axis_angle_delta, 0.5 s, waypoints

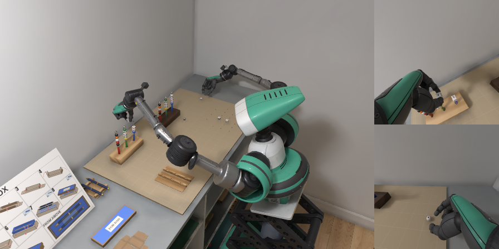R 634 -475 52, 11 63 -77, 99 -17 0, 11, tips 15 28 124, 15 66 126, 6 44 74, -10 40 66, -22 39 60. L 731 168 195, -1 -20 -98, -100 -2 1, 3, tips 16 -33 124, 17 -58 126, 7 -45 63, -10 -43 56, -22 -42 51. Base. Camera -165 1137 1092, 41 -70 -58, -86 -51 1

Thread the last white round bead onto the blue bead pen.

right position: 1.2 1.5 -1.1; rotation: -0.73 -0.12 -0.68 0.2; gripper: 1.1; thumb: 0.0 0.0 0.0; index: 0.0 0.0 0.0; middle: 0.0 0.0 0.0; ring: 0.0 0.1 0.0; little: 0.0 0.0 0.0
left position: -0.3 -2.1 -0.6; rotation: -0.22 -0.09 0.97 1.7; gripper: 0.0; thumb: 0.1 -0.9 -0.2; index: 0.1 0.9 -0.3; middle: 0.0 0.0 0.0; ring: 0.0 0.0 0.0; little: 0.1 0.1 0.1
base: 0.0 0.0 0.0
